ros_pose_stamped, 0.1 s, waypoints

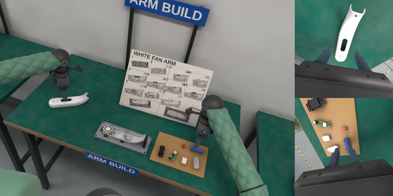R 318 -761 73, -15 14 -98, 72 -66 -20, 28. L 803 -272 74, 0 0 -100, -99 16 0, 70. Base. Camera -143 -172 964, 61 -38 -69, -41 -90 13
right_pose: {position: {x: 0.3184, y: -0.7611, z: 0.0731}, orientation: {x: -0.910, y: -0.401, z: 0.039, w: 0.095}}
right_gripper: {position: 0.0284}
left_pose: {position: {x: 0.8034, y: -0.2722, z: 0.0739}, orientation: {x: 0.647, y: -0.763, z: -0.002, w: 0.000}}
left_gripper: {position: 0.0696}
base: {forward: 0.0000, left: 0.0000, turn_left: 0.000}

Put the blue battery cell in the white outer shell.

right_pose: {position: {x: 0.3098, y: -0.7736, z: 0.0601}, orientation: {x: -0.911, y: -0.402, z: 0.039, w: 0.085}}
left_pose: {position: {x: 0.8034, y: -0.2726, z: 0.0734}, orientation: {x: 0.641, y: -0.768, z: -0.002, w: 0.000}}
left_gripper: {position: 0.0689}
base: {forward: -0.0001, left: 0.0000, turn_left: 0.000}
